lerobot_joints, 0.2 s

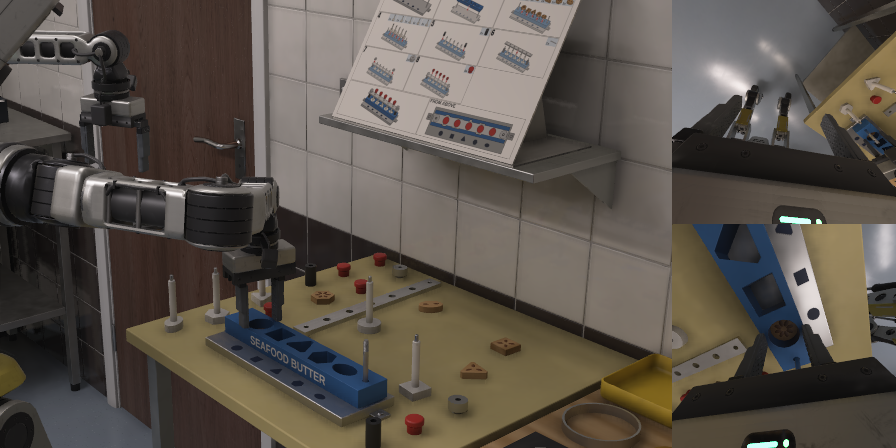R joints 70 104 -82 127 -93 79 149, 269 -423 59, 0 0 -100, -81 59 0, 49. L joints 118 5 -96 82 -62 91 -104, 401 -48 248, 0 0 -100, 0 -100 0, 110. Torso joints 433. Base. Camera -1106 -1205 757, 86 40 -32, 43 -90 0
{"right_j1.pos": 70.3, "right_j2.pos": 103.8, "right_j3.pos": -81.9, "right_j4.pos": 126.6, "right_j5.pos": -93.1, "right_j6.pos": 78.5, "right_j7.pos": 149.4, "right_grip.pos": 44, "left_j1.pos": 117.8, "left_j2.pos": 4.8, "left_j3.pos": -95.9, "left_j4.pos": 82.2, "left_j5.pos": -62.1, "left_j6.pos": 90.6, "left_j7.pos": -103.7, "left_grip.pos": 100, "t1.pos": 433.4, "forward.pos": 0.0, "left.pos": 0.0, "turn_left.pos": 0.0}

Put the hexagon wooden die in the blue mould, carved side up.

{"right_j1.pos": 71.2, "right_j2.pos": 103.3, "right_j3.pos": -79.7, "right_j4.pos": 126.0, "right_j5.pos": -91.4, "right_j6.pos": 81.2, "right_j7.pos": 149.0, "right_grip.pos": 44, "left_j1.pos": 117.8, "left_j2.pos": 4.8, "left_j3.pos": -95.9, "left_j4.pos": 82.2, "left_j5.pos": -62.1, "left_j6.pos": 90.6, "left_j7.pos": -103.7, "left_grip.pos": 100, "t1.pos": 433.4, "forward.pos": 0.0, "left.pos": 0.0, "turn_left.pos": 0.0}
